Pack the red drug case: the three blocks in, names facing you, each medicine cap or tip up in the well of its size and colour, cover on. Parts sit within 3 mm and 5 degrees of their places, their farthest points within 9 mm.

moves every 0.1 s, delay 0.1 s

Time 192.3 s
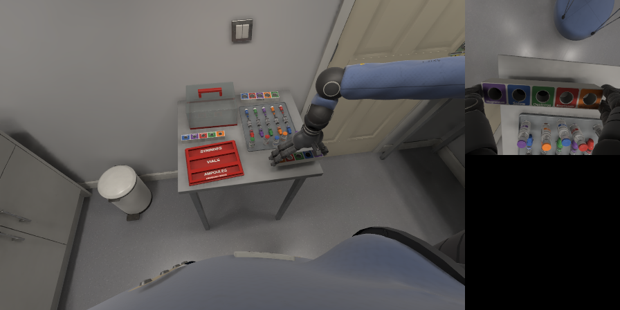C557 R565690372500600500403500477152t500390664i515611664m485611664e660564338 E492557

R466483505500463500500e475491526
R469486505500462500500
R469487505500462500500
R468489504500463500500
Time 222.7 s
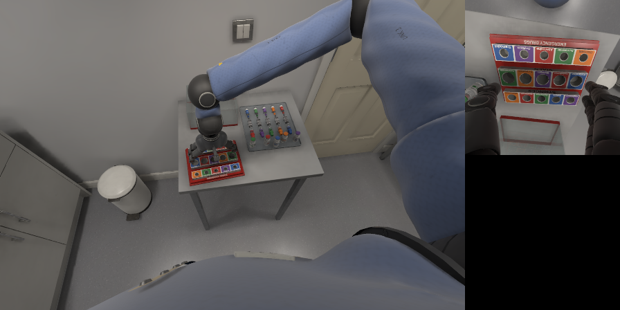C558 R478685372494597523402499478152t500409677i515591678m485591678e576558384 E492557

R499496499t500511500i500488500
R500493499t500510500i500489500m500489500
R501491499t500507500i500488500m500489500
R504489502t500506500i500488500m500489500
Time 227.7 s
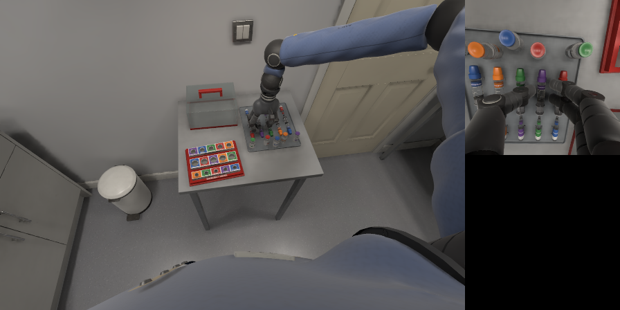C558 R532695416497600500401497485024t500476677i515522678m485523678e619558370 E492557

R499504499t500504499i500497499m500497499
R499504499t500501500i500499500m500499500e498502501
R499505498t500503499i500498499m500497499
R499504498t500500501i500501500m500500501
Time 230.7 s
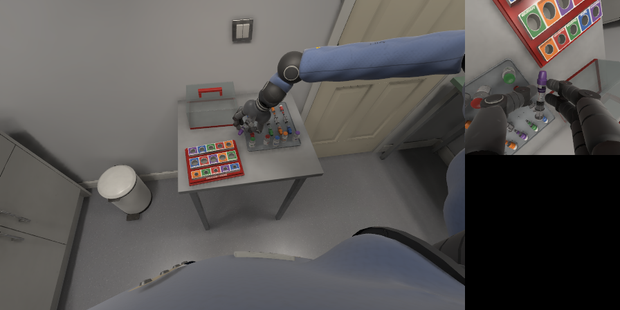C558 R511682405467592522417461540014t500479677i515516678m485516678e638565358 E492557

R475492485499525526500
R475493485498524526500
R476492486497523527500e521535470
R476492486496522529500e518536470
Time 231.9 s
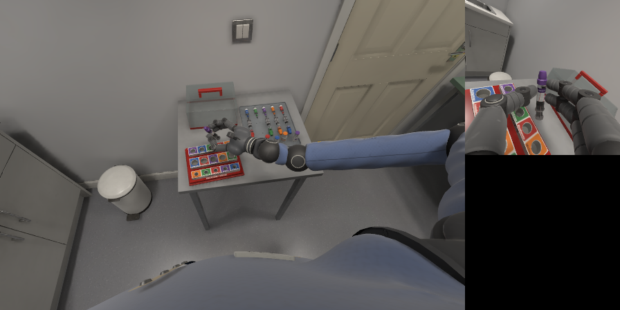C557 R478672389422527557546464581014t500479677i515516678m485516678e649612330 E492557

R469498483491505530500e472551484
R464498482492503527500e467549487
R465502486495502518500e467539493
R470508490e472528498
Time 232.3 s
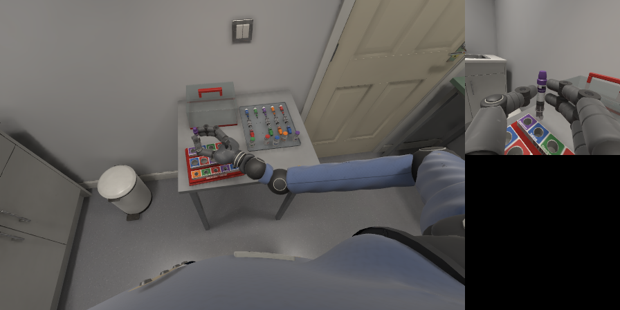C557 R464671382420503560559497580014t500479677i515516678m485516678e638632325 E492557

R480508496e482516500
R490506499e491507500
R497505500e497502500
R499505499e499501500
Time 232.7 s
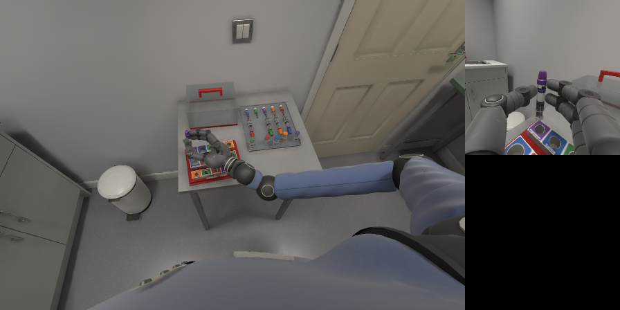C557 R458674381420500560560499580014t500479677i515516678m485516678e630640324 E492557

R499504499500500500500e499501499
R499503499e500501499
R499502499e500500499
R500501499i500498500m500496498e501499500
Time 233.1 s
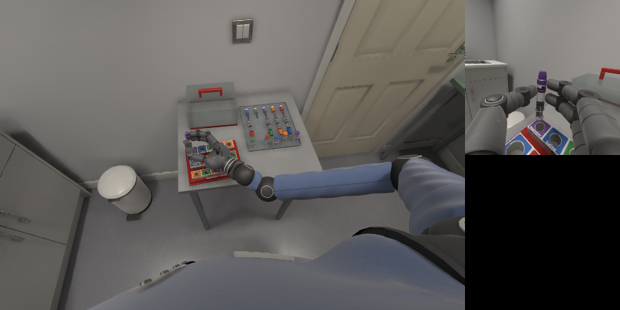C557 R457676382420500560560500580014t500479677i515516678m485516678e629641324 E492557

R500500499
hold
hold
hold
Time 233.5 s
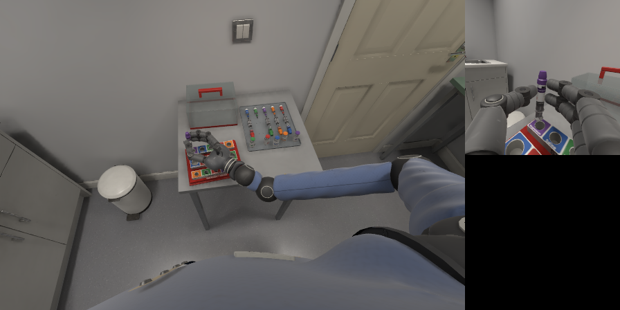C557 R458677382420500560560500580014t500479677i515516678m485515678e629641324 E492557

R500500498
R501502498
R501504498501500499500
R501504498
R502504498501500499500
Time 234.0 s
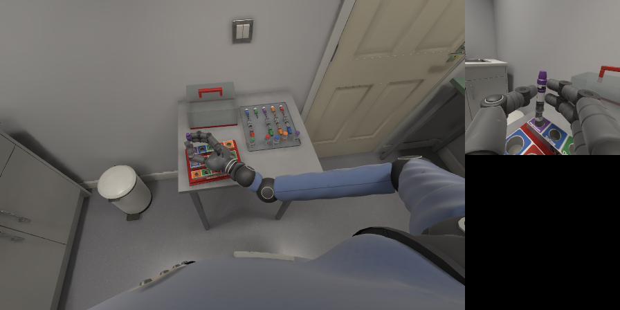C557 R458678381420501560560499580014t500479677i515516678m485515678e629641323 E492557

R502504499
R500504499
R499504499
R499504499
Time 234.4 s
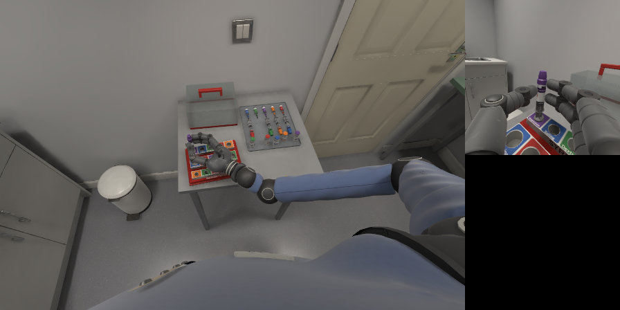C557 R459680381420501560560498580014t500479677i515516678m485515678e629642322 E492557

R500504499
R499504499
R499504499
R499503499
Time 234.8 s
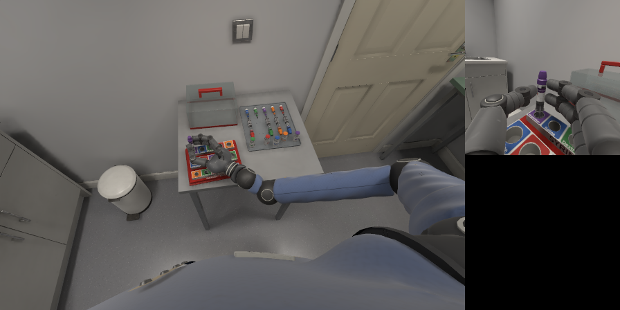C557 R459682381420501560560498580014t500479677i515516678m485515678e629643322 E492557

R500503498
R499504498i500497499m500497499e499500501
R499505499e499500502
R499504499e499500501
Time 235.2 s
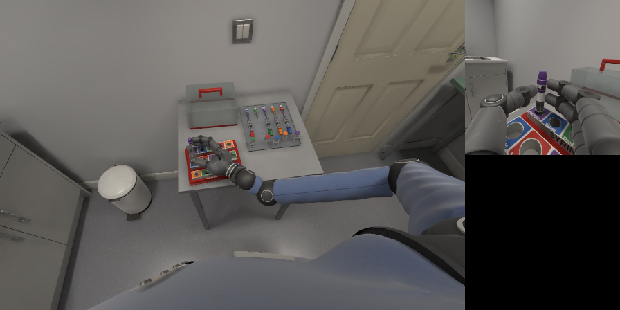C557 R459684381420501560560498580014t500479677i515516678m485515678e628643322 E492557

R499503499
hold
hold
hold
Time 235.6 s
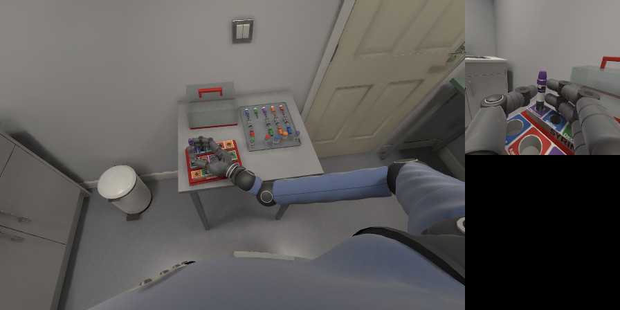C557 R459686381420501560560498580014t500479677i515516678m485515678e628643322 E492557

R499500499t500502499i500498499m500498499
Rt500501500i500499500m500499500
Rt500499500i500501500m500501500
Rt500497500i500503500m500503500
Rt500496500i500504500m500504500
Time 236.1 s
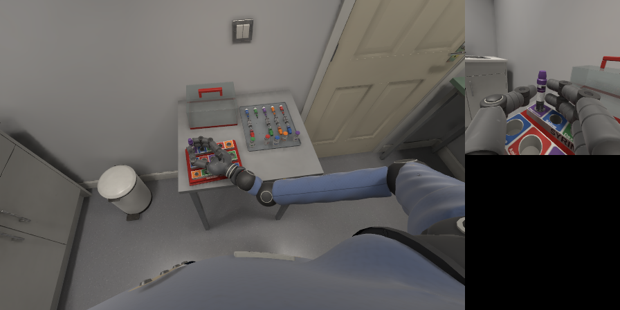C557 R459686381420501560560498580016t500478677i515517678m485516678e628644322 E492557

R500499498i500504500m500504500
R503497496t500499500i500505500m500505500
R509495495i500503500
R524491496501500498500t500501500
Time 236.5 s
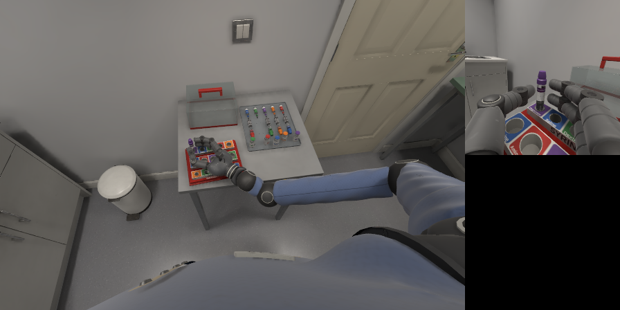C557 R460686380420501560560498580024t500475677i515522678m485521678e628643321 E492557

R539487500503498496500e538469497
R547485508508492489500e548448506
R548485516514486482500e551434510
R544488519517483476500e549439500
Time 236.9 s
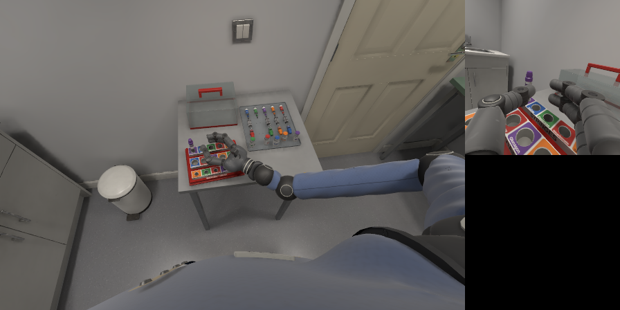C557 R476681382417505555554485583024t500476677i515523678m485523678e642631321 E492557

R538490517519481473500e542452489
R535492515519479472500e534455492
R536493516519479473500
R536493518519479473500
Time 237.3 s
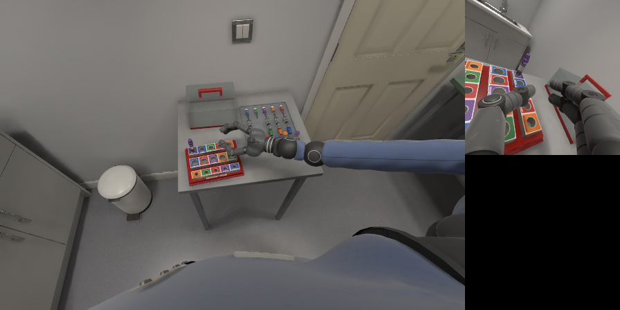C557 R493678389410526536518447583024t500476677i515523678m485523678e659610319 E492557

R536495517518479473500
R535496517516479474500
R535496516515480474500e502459518
R535497516514479474500e498461521
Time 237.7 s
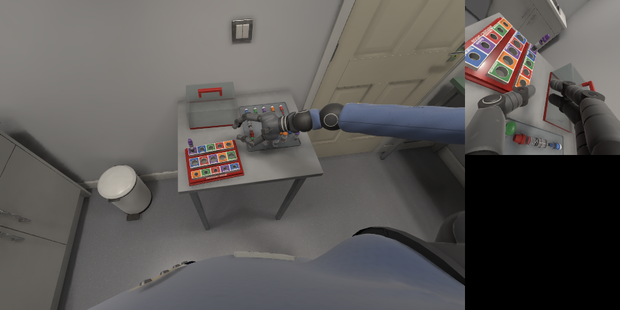C557 R508677396417551520472429565024t500476677i515523678m485523678e665591324 E492557

R534497516513479474500e493466523
R533498516512479474500e490469524
R533499516511480474500
R533500517509480474500
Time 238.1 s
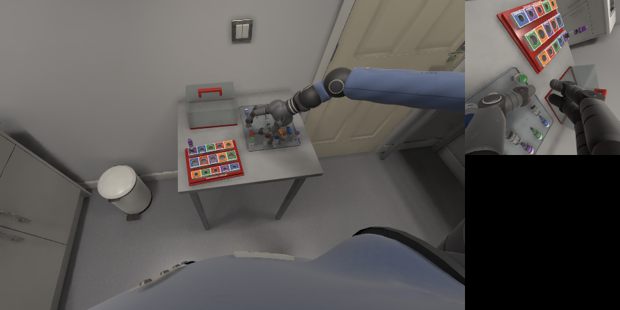C557 R523678402435575511433436538024t500476677i515523678m485523678e663576332 E492557

R533501516507480475500
R532502516505481476500
R532503515504482476500e473477532
R533504516502483476500
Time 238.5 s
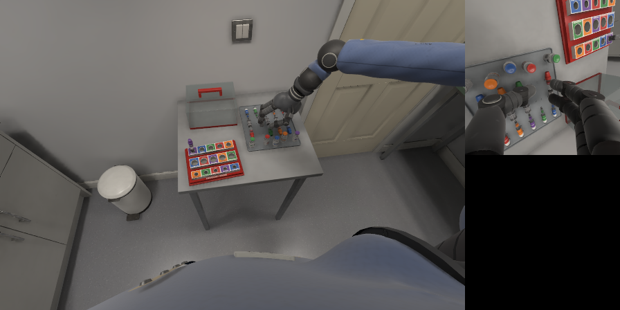C557 R537679408458590505411457513024t500476677i515523678m485523678e656567342 E492557

R535506517501484477500
R540511519499487481500
R543515519499490485500e482494516
R537518516499494491500
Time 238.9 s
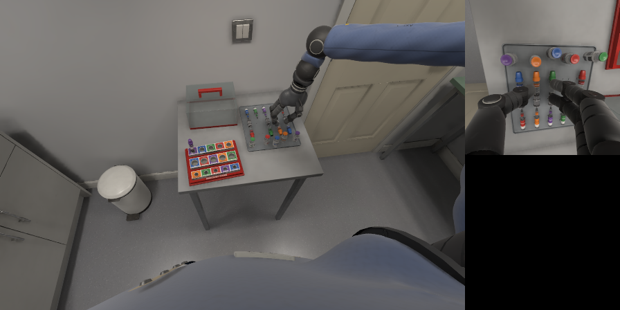C558 R556684417487599500401487490024t500476677i515523678m485523678e646560352 E492557

R525518511
R513514505
R503508501
R499504499
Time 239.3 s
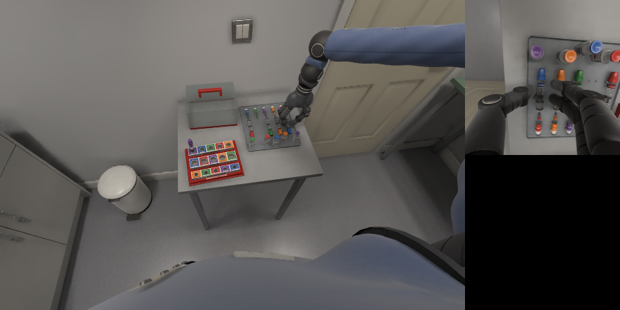C558 R565691421493600498401492486024t500476677i515523678m485523678e644561354 E492557

R498502499
hold
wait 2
R499499498
R499501498
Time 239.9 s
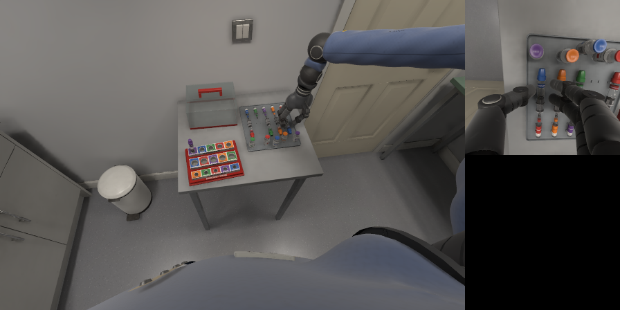C558 R565693421493600499401493486024t500476677i515523678m485523678e644562354 E492557

R499503498
R500504499
R500504499
R499504499
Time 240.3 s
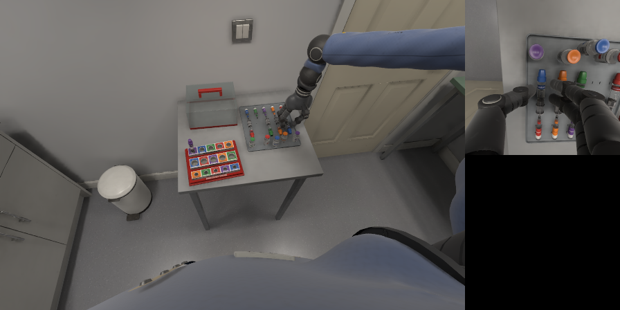C558 R565694421493600499401493486024t500476677i515523678m485523678e643563354 E492557

R499504499t500502500i500498500m500499500
R499505499t500505498i500496499m500497499
R499505499t500502500i500498500m500499500
R499504499t500504499i500497499m500497499
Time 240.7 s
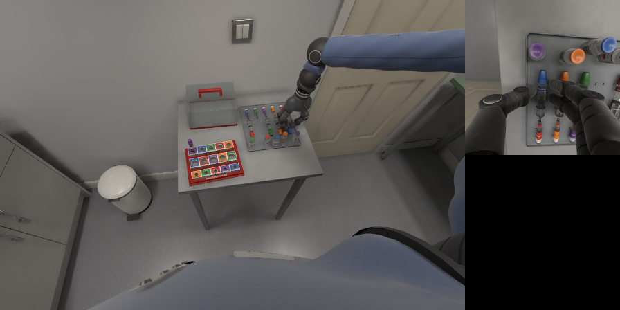C558 R565696421493600499401493486023t500477677i515522678m485522678e643565354 E492557

R499502499501500500500t500499500i500499500m500500501
Rt500499500i500501500
Rt500498501m500500501
hold
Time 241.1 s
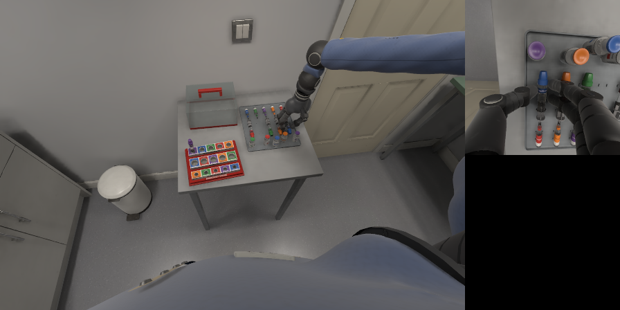C558 R565699421493600499401493486019t500479676i515520678m485521678e643566354 E492557

Rt500504500i500496500m500494499
Rt500505500m500494500
Rt500505500i500496500m500495500
Rt500501499i500500499m500499499
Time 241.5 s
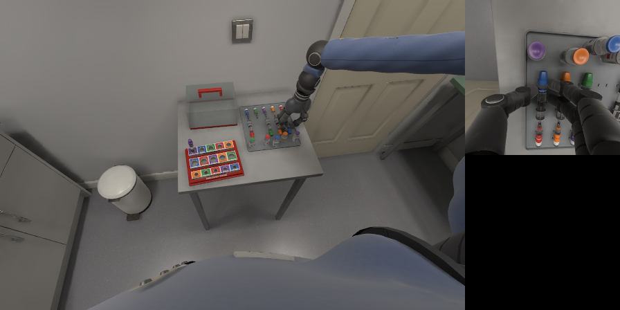C558 R565698421493600500401493486016t500480677i515519678m485518679e643566354 E492557

Rt500504498i500498499m500497498
hold
Ri500497500m500496499
Ri500497499
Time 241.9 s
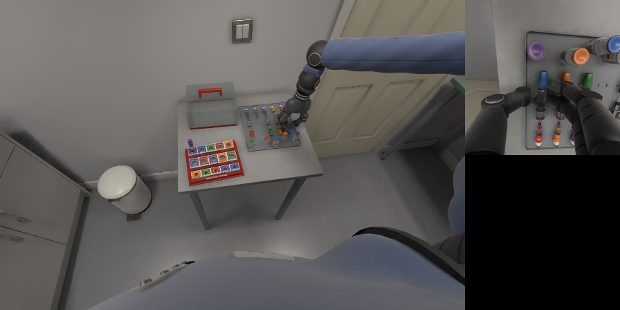C558 R565698421493600499401493486015t500480676i515519678m485518678e643566354 E492557

hold
hold
R499495499
R499488498
R496472497500501501500e504486499
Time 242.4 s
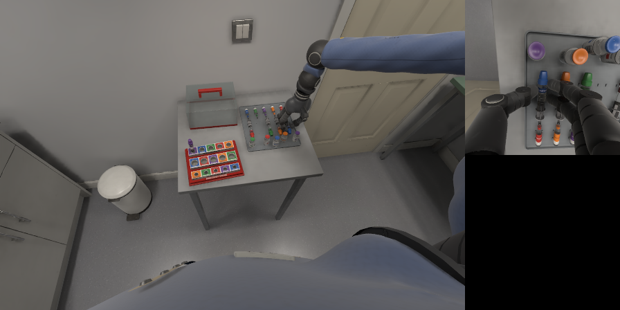C558 R565698421493600499401493486015t500480676i515518678m485518678e643565354 E492557

R490460495501504502500
R477462489503511506500
R466474483504518510500
R464485482505524513500
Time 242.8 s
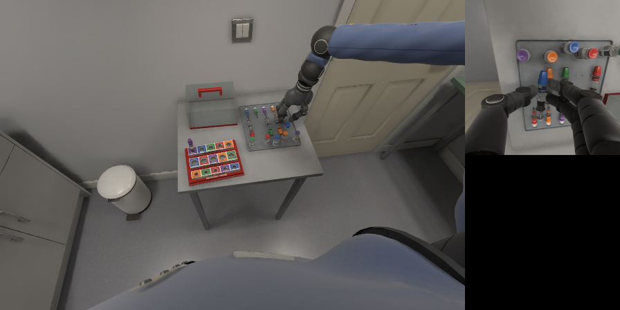C558 R559683418487599504401487497014t500481676i515518678m485517678e648559351 E492557

R466491484505527516500
R468495484504527519500e525517471
R468496484503527520500e524516471
R467496484501526521500
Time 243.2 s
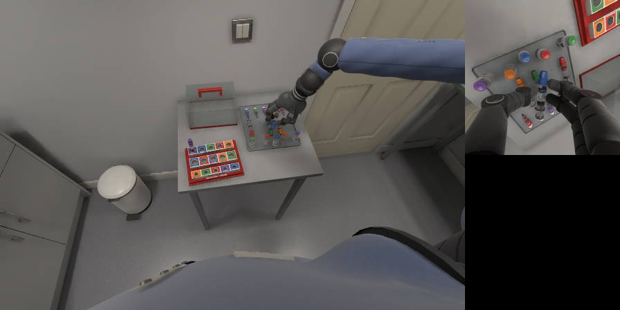C558 R544680412469593518412464532014t500481676i515518678m485517678e657565342 E492557

R467496484500525523500
R467496484499524524500
R467496484499524524500
R468497484497523525500
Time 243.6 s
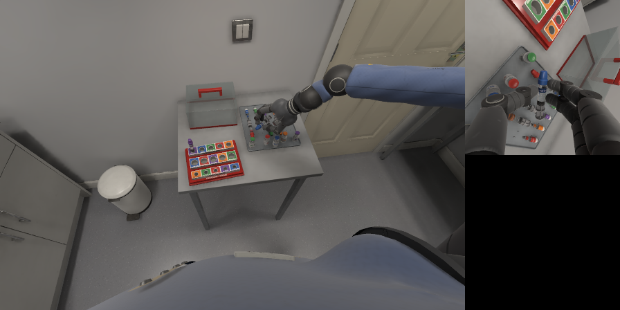C557 R530678406451581532444442559014t500481676i515518678m485517678e664573332 E492557

R468498484496521527500e509524478
R468497485495520528500e506525481
R467497485495519528500e503528484
R467497485494517528500
